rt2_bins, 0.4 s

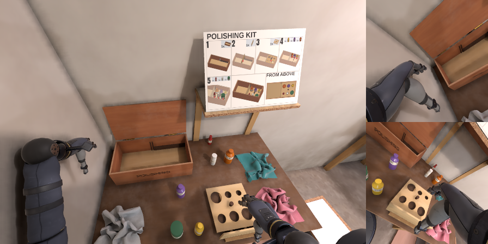R 237 -276 196, 3 -1 -100, 100 2 3, 96, tips 15 -12 123, 21 106 124, 4 106 125, -13 107 122, -28 104 102. L 528 306 303, 0 0 -100, -100 0 0, 96, tips 15 12 123, 21 -106 124, 4 -106 125, -13 -107 122, -28 -104 102. Base. Head -10 44. Camera 131 -14 834, 71 -12 -70, -17 -99 0

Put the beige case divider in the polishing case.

0 122 128 126 130 132 124 0 128 128 128 128 128 128 128 128 128 128 128 128 128 128 128 128 128 128 128 128 128 0 128 128 128 128 128 128 128 128 128 128 128 128 128 128 128 128 128 128 128 128
